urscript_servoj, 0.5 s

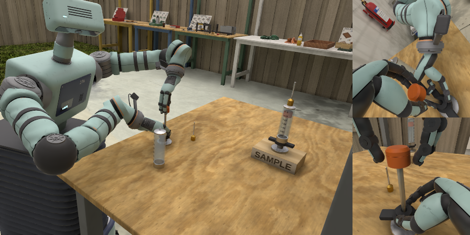R joints 84 56 -66 134 51 -85 159, 512 -5 40, 19 70 -69, 97 -26 0, 13, tips 16 21 104, 16 56 106, 5 38 53. L joints 105 51 -59 98 132 -82 6, 514 2 136, 0 1 -100, -3 100 1, 33, tips 13 -17 104, 21 -63 105, 6 -64 105. Torso joints 112. Base. Camera 770 -837 480, -23 89 -39, 96 27 5
servoj([1.4607, 0.9695, -1.1596, 2.3305, 0.8974, -1.4840, 2.7750]) # right
rq_move(215) # right
set_thumb([0.016, 0.021, 0.104]) # right
set_index([0.016, 0.056, 0.106]) # right
set_middle([0.005, 0.038, 0.053]) # right
servoj([1.8284, 0.8905, -1.0247, 1.7061, 2.3038, -1.4371, 0.1028]) # left
rq_move(149) # left
set_thumb([0.013, -0.017, 0.104]) # left
set_index([0.021, -0.063, 0.105]) # left
set_middle([0.006, -0.064, 0.105]) # left
set_torso([0.112])
set_base([0.000, 0.000, 0.0000])

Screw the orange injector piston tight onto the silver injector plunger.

servoj([1.4588, 0.9654, -1.1632, 2.3255, 0.8956, -1.4827, 2.7729]) # right
rq_move(255) # right
set_thumb([0.015, 0.042, 0.098]) # right
set_index([0.017, 0.034, 0.097]) # right
servoj([2.1258, 0.9504, -1.3414, 1.9998, 1.7826, -1.4456, 1.5379]) # left
rq_move(145) # left
set_thumb([0.013, -0.016, 0.104]) # left
set_middle([0.006, -0.063, 0.105]) # left
set_base([0.000, 0.000, 0.0003])
